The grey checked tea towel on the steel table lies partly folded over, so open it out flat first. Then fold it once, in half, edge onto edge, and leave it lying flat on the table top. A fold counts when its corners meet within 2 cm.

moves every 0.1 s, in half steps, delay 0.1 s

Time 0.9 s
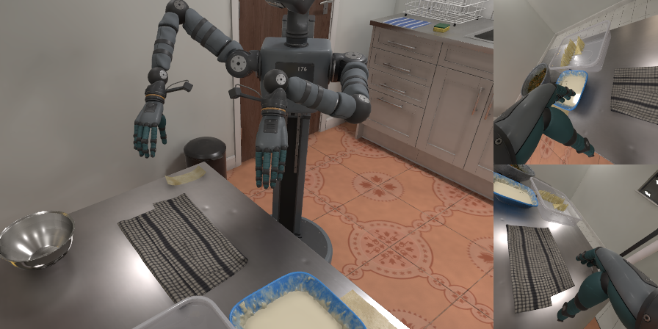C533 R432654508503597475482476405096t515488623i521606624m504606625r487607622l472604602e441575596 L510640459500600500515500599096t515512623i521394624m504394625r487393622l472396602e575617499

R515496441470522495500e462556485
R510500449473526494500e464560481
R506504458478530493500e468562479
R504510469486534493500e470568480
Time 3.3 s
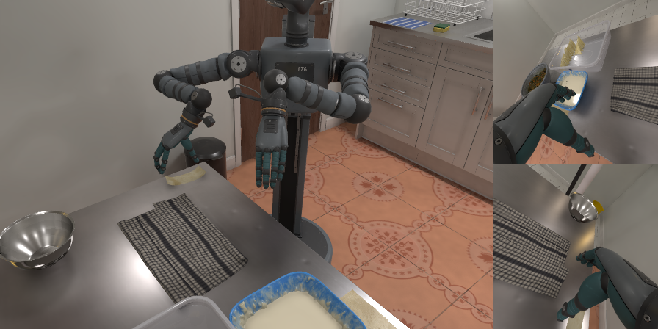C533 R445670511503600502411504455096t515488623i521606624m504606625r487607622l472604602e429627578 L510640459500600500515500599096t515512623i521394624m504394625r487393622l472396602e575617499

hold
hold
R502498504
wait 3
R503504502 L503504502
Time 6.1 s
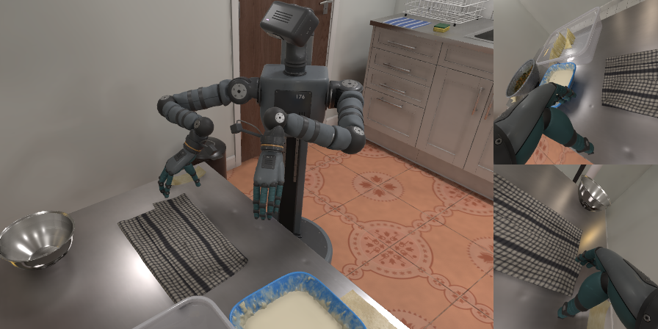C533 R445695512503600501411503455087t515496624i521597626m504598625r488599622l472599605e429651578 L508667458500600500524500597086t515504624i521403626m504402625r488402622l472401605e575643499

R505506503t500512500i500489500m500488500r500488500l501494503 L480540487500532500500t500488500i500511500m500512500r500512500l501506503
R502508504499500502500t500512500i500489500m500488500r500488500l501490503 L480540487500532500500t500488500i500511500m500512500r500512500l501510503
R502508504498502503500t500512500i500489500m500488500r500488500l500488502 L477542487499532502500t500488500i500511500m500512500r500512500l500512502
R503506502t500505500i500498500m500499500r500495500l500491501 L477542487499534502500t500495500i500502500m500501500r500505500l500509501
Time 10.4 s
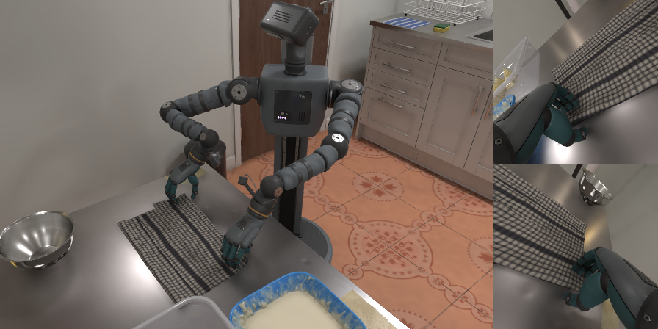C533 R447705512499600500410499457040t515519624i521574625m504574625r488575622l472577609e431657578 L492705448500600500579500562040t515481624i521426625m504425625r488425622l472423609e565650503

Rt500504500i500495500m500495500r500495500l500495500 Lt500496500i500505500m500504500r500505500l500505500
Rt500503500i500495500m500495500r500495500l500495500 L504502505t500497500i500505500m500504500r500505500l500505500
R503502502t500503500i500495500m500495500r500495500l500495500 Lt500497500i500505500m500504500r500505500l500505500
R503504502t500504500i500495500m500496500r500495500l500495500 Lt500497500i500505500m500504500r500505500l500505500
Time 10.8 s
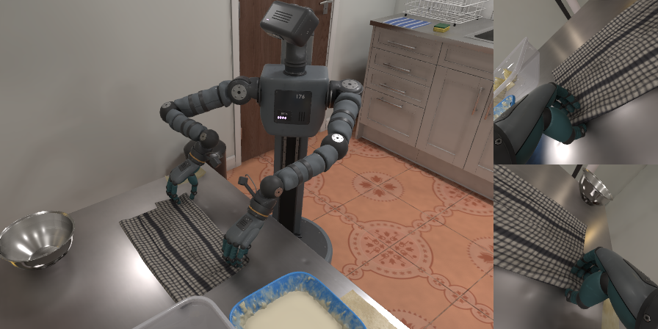C533 R446705512499600500410499457030t515523624i521569625m504568625r488569622l472571609e431657578 L492705448500600500578500562031t515477624i521431625m504430625r488430622l472429609e565650503

Rt500504500i500495500m500496500r500495500l500495500 Lt500496500i500505500m500504500r500505500l500505500
Rt500504500i500495500m500496500r500495500l500495500 Lt500496500i500505500m500504500r500505500l500505500
Rt500504500i500495500m500496500r500495500l500495500 L503504502t500496500i500505500m500504500r500505500l500505500
Rt500504500i500495500m500496501r500495500l500495500 Lt500496500i500505500m500504500r500505500l500505500
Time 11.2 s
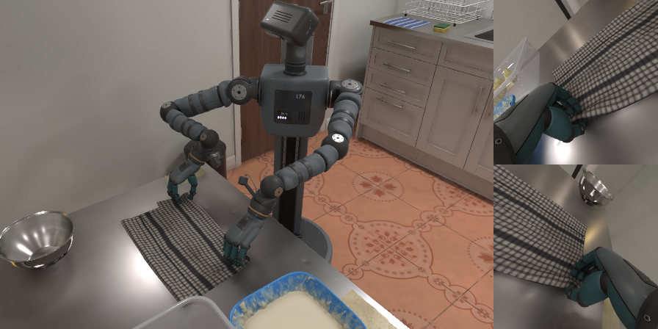C533 R446705512499600499410499457019t515528624i521562625m504562625r488562622l472564609e431657578 L492705448500600500578500562020t515472624i521437625m504436625r488437622l472436609e565650503

R502506504t500504500i500495500m500496501r500494500l500495500 Lt500496500i500505500m500504501r500505500l500505500
Rt500505500i500495500m500496500r500494500l501495500 Lt500496500i500505500m500504501r500505500l500505500
Rt499505500i500495500m500496500r500494500l501495500 Lt499496500i500505500m500504500r500505500l500505500
R503504502t499505500i500495500m500496500r500494500l500495500 Lt499495500i500505500m500505500r500505500l501505500
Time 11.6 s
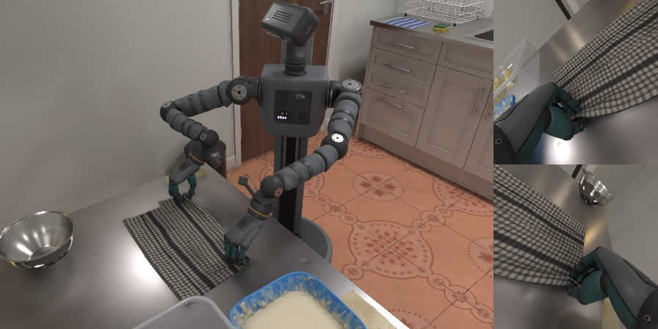C533 R446705512499600499409498457008t516533624i521556625m504557625r488555622l472558609e431657578 L492705448500600500578501562010t516468624i521443626m504442625r488444622l472442609e564650503

Rt500505500i500495500m500496501r500494500l500495500 Lt500495500i500506500m500505500r500506500l501505500
R503506502t500506500i500494500m500496501r500495500l500495500 Lt500494500i500506500m500505500r500506500l500505500
Rt500507499i500494498m500496500l500495500 Lt500493499i500507498m500505500r500505500l500505500
Rt500506499m500495500 Lt500492499m500505500
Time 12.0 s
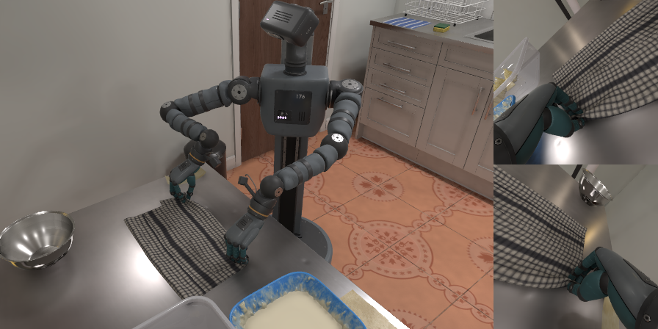C533 R446705512499600499409499458002t515535625i521552626m504552625r488549622l472552609e431657578 L492704448500600500578500562003t515465625i521448626m504446625r488450622l472448609e564650503

R503504502t500507498m500499500 Lt500496499i500502499m500505500
Rt501513496i500494498m500498499 Lt500493498i500502499m500501499
Rt501518494i499493497m500497498 Lt500488497i500505498m500501499
Ri499492497m500496498 L505504503t501483495i499507497m500502498
Lt501481494i499508497
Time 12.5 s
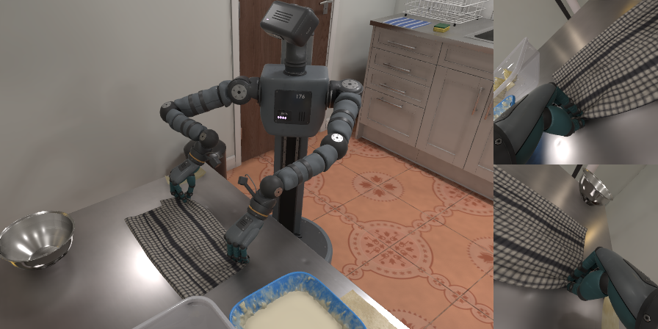C533 R446705512499600500410499457000t515535625i521549625m504551625r488547622l472549609e431657578 L492705448500600500579500562000t515466626i521451625m504450625r488453622l472451609e564650503

hold
R502502504 Lm500503499
hold
hold
R492484490500492500500 L506486506500492500500
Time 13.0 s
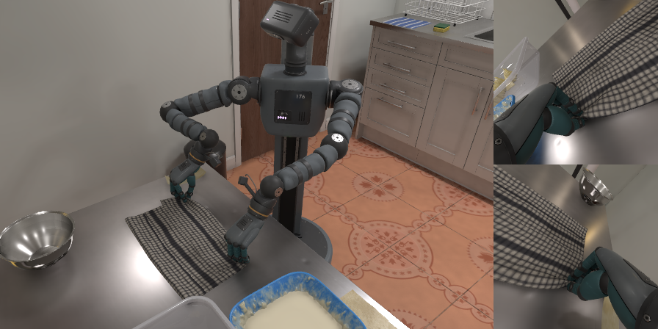C533 R446705512499600500410499457000t515535625i521549625m504551625r488547622l472549609e430657578 L492705448500600500578500562000t515465626i522451625m504450625r488453622l472451609e564650503

R478464478500484500500t502523492i498489496m501495498 L509466508499484502500t502476492i498512495m501505498
R465442465497478501500t503528489i498486494m501493497 L512444510499478502500t502472489i497514494m501506497
R460430459497472501500 L514430512499474502500t502471489
R458426455498470499500t503528489 L513426513499472502500
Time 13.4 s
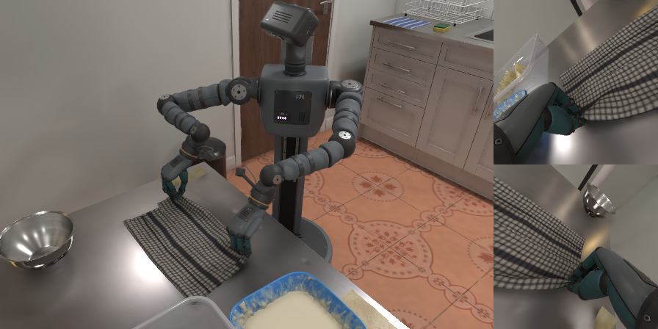C533 R439694505499600499418499443000t515536625i521550625m504551626r488547622l472549609e428647580 L494694449499600499568501574000t515462625i526453624m504450625r488453622l472451609e571645500

R460426455498470499500 L514426514502472501500t503474489i493511495
R467426452497470501500 L517426514502470501500t503474489m500507497
R474424449499470502500 L521424516500470500500
R484424444499468502500 L524426518500470500500
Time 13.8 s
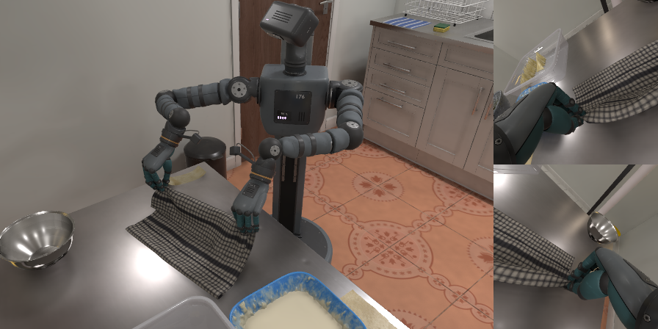C533 R431677494500600498433499426000t515536625i521550625m504551626r488547622l472549609e428648575 L498677452499600499550502587000t514461625i526454624m503449626r488453622l472451609e574636499

R494426441499468502500 L527426518502470501500e506448502
R497426443501470503500 L528426519503470499500t504474489i494510495
R497424443498470503500 L528424519501470498500
R498424441498468503500 L526426522500470500500
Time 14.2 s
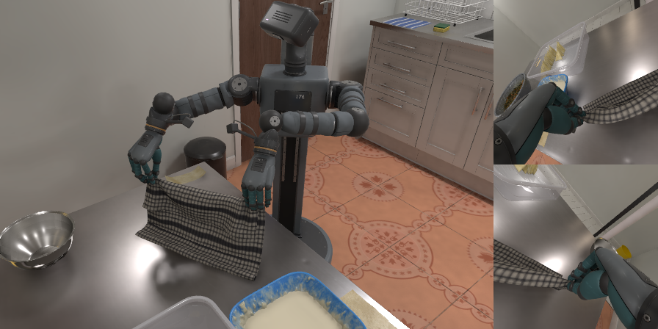C533 R430661480500600498452499412000t515536625i521550626m504551626r488547622l472549609e432650558 L503661456499600499528501596000t514462625i525454624m503449626r488453622l472451609e576625499

R499426440498468503500 L526428522502468501500
R508430438495470504500 L525432524502468501500
R515434438494470506500 L523434527502468501500
R519438438493468507500 L521440530500468500500
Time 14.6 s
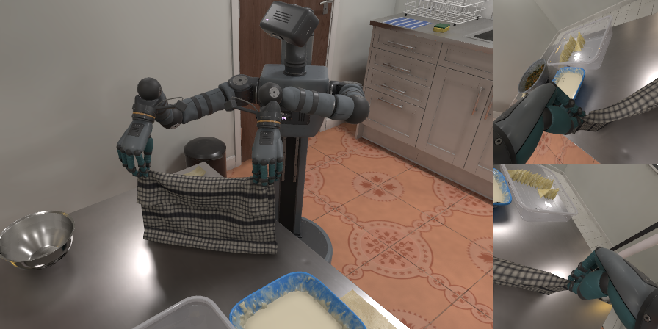C533 R431646466499600496474496403000t515536625i521550626m504551626r488547622l472549609e439642541 L508646461498600500503500600000t514461625i525454624m503449626r488453622l472451609e574616502

R525444437490468508500 L520446532499466502500e485454519
R526448438490470508500 L520448532501466503500e490444527
R528448439489470509500 L518448534501466503500e489442531
R531454439486470510500 L514454533501468506500e488452528
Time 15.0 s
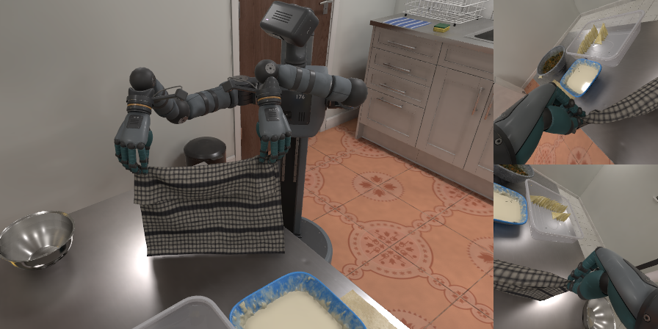C533 R436634451495599489499489401000t515536625i521550626m504551626r488547622l472549609e448630530 L512634467496600499477501597000t513461625i525455624m503449626r488453622l472451609e572604507

R531462442483472511500 L511462531499470509500e491462525
R535474444480476513500 L506474528499472512500e493470522
R534482448478480515500 L498484528500474514500e494476520
R531490456480482513500 L498490525500478514500e496480517
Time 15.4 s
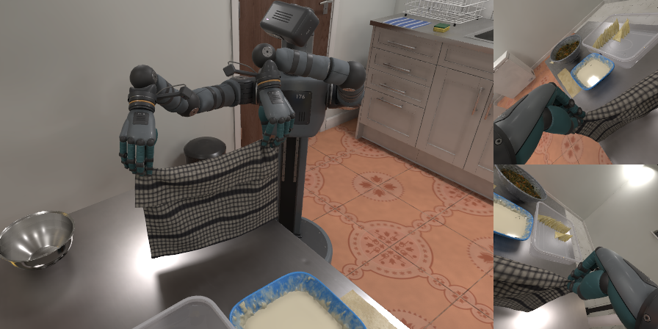C533 R442627437489596474519476405000t515536625i521550626m504551626r488547622l472549609e456623525 L512628473488599496456498590000t513461625i525455624m503449626r488453622l472451609e572596512

R528494465481486511500 L498492521499484512500e497482515
R522496474485490509500 L499494516499488509500e497486512
R517496482488492507500 L498496513500490507500e497490508
R510496492
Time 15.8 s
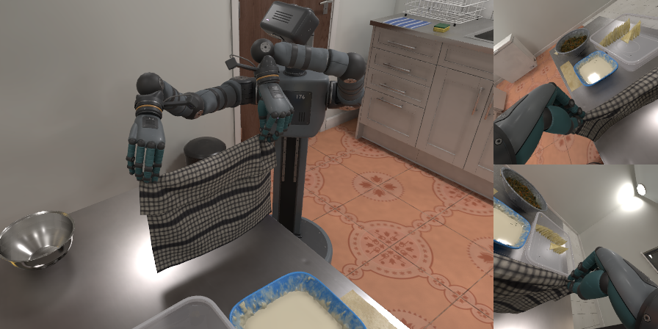C533 R447626430485591462530468410000t515537625i521550626m504551626r488547622l472549609e458625523 L511626477481598494447495585000t513461625i525455624m503449626r488453622l472451609e572593515

R506498499
hold
hold
hold
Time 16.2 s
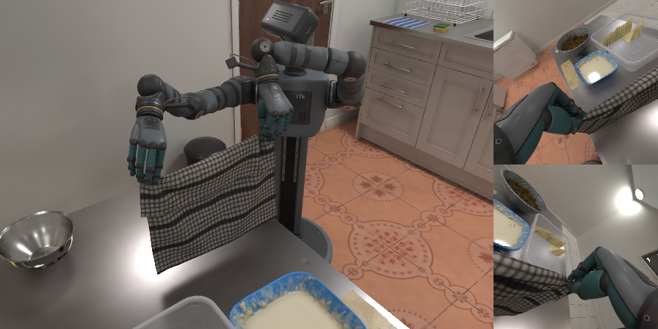C533 R447626429485591462530467410000t516537625i521550626m504551626r488547622l472549609e458625523 L511626477481598495447494585000t513461625i525455624m503449626r488453622l472451609e572592515

hold
hold
R506500506
hold
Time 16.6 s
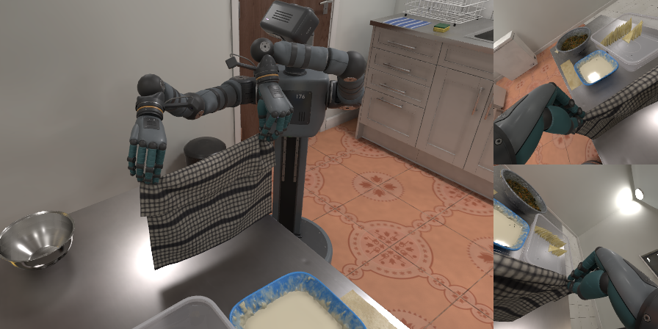C533 R447626430485591461530467410000t516537625i521550626m504551626r488547622l472549609e458625523 L511626477481598495447494585000t513461625i525455624m503449626r488453622l472451609e572592515

hold
L503498502499500502500
R502498504
hold
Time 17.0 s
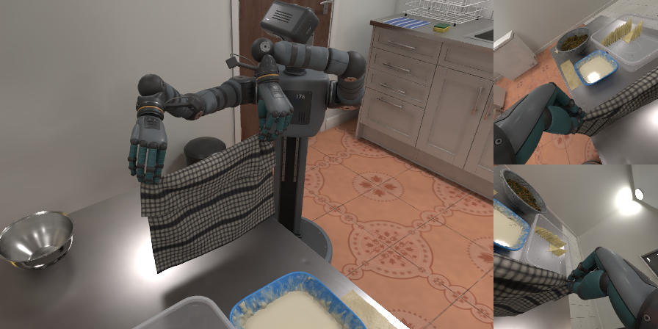C533 R447626430485591462530467410000t516537625i521550626m504551626r488547622l472549609e458625523 L511626477480598494447494585000t513461625i525455624m503449626r488453622l472451609e572592515

hold
hold
hold
hold
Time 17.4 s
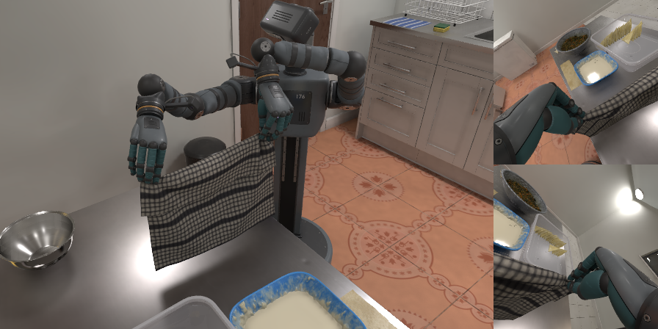C533 R447626430485591462530467410000t516537625i521550626m504551626r488547622l472549609e458625523 L511626477480598494447494585000t513461625i525455624m503449626r488453622l472451609e572592515

hold
hold
hold
hold
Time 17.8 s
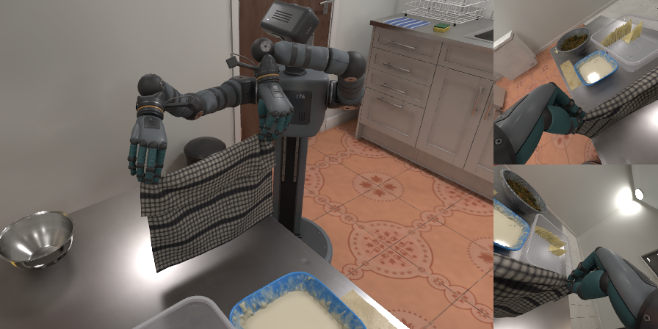C533 R447626430485591462530467410000t516537625i521550626m504551626r488547622l472549609e458625523 L511626477480598494447494585000t513461625i525455624m503449626r488453622l472451609e572592515

hold
hold
hold
hold
R492514516507496500500 L492514516502500504500
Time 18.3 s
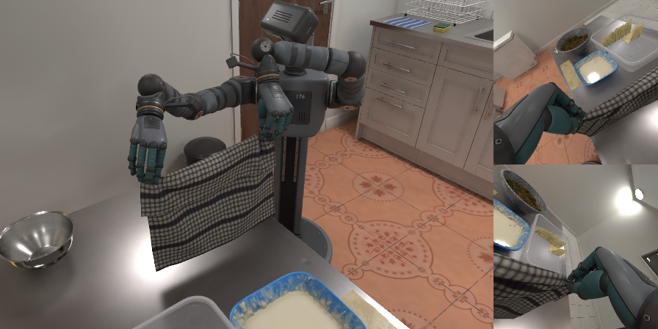C533 R447626430485591462530467410000t516537625i521550626m504551626r488547622l472549609e458625523 L511626477480598494447494585000t513461625i525455624m503449626r488453622l472451609e572592515

R479532532513494499500 L479530532504500505500
R469546544518492498500 L470546542504502508500
R461556551521492497500 L464558551507504512500
R462560554522492495500 L464562555512506515500
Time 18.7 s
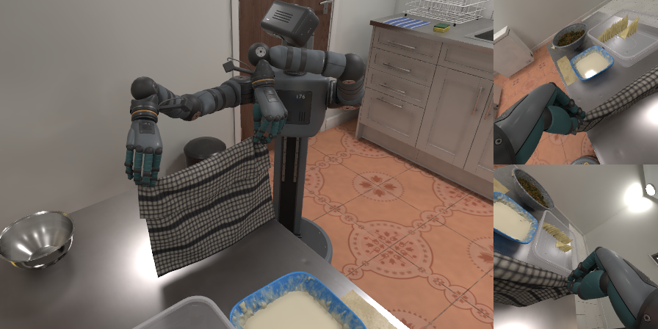C533 R441634437488595471534477409000t516537625i521550626m504551626r488547622l472549609e453628526 L505634484476597497448489585000t513461625i525455624m503449626r488453622l472451609e570596513

R463562557521492494500 L464562555513508516500
R463562557518492495500 L465564553512508518500e493526486
R461562556518492495500 L464564555512508518500
R461562556515494495500 L464564555513508516500
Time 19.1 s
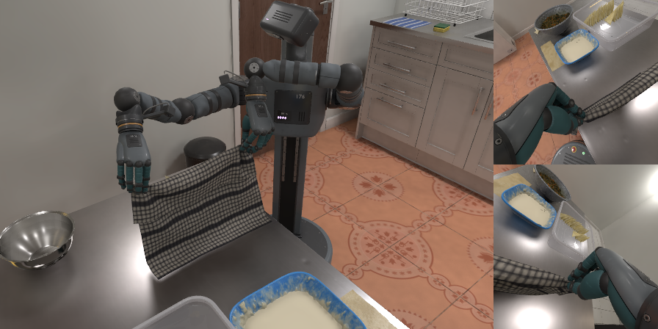C533 R433647447493598484538488408000t516536625i521550626m504551626r488547622l472549609e449632529 L497647494465594506454477586000t513461625i525455624m503449626r488453622l472451609e569600510

R464564555512494496500 L465564553513510516500
R465568553511496498500 L467568550513510516500
R467568550507498497500 L468570548513508513500
R467570550504498498500 L467568546512508510500
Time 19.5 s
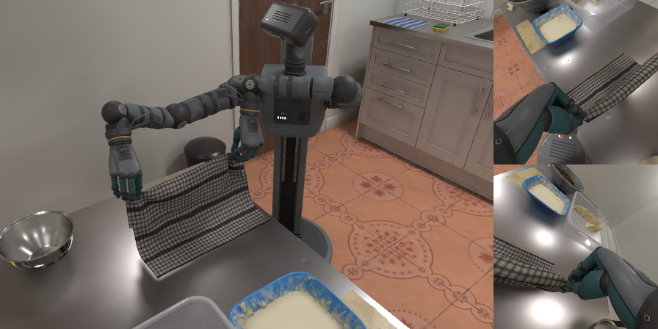C533 R424661459496600493542496409000t516536625i521550626m504551626r488547622l472549609e443640535 L488661507455587518464463586000t513461625i525455624m503449626r488453622l472451609e567608507

R467570550503498499500 L467570546512508510500
R467570550503498499500 L468570548511508512500e474572488
R467570550504498498500 L469570547511508512500e473590490
R467570550 L467570546512508510500e473598497
